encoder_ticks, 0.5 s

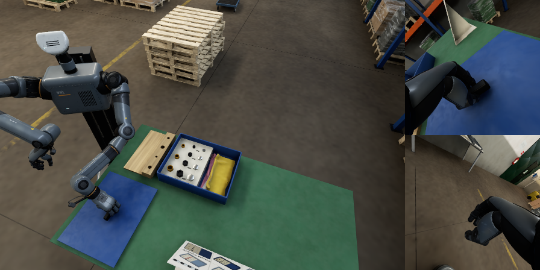R joints 119 58 -121 118 -89 86 -28, 422 -184 998, 0 0 -100, 20 -98 0, 22, tips 17 28 124, 25 66 125, 6 66 124, -14 66 121. L joints 50 12 -46 61 8 -96 100, 683 116 871, 0 0 -100, -54 -84 0, 12, tips 16 -32 123, 25 -59 124, 6 -60 125, -14 -60 121. Torso joints 682. Base. Camera 1198 453 1985, -63 16 -76, 21 98 3
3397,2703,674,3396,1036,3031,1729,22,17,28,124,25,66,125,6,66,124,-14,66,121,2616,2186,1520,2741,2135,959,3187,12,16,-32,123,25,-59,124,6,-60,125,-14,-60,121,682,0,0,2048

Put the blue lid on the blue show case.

3398,2705,674,3399,1035,3031,1731,22,17,27,123,25,66,125,6,67,124,-14,66,121,2618,2192,1531,2766,2134,935,3179,0,22,-70,105,23,-39,115,6,-48,119,-13,-53,119,682,0,0,2048
